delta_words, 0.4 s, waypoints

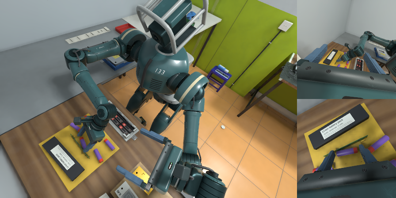R -189 686 251, -50 81 -31, -53 0 85, 73. L 24 410 136, -87 16 47, 47 -2 88, 110. Base. Camera 715, 13 78 61, 99 -16 0

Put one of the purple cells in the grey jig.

R away 1 tipaway 0 close 20 L away 1 B500500500
